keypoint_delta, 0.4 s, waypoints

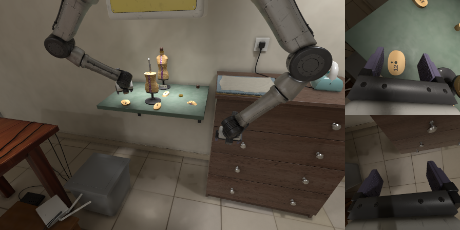R 265 559 687, 14 82 56, 97 0 -24, 94. L -327 423 1038, -29 65 70, 92 0 39, 73. Base. Camera 1340, -1 51 86, 100 3 0

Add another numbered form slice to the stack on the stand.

L502529500486500501491500490 B500500500
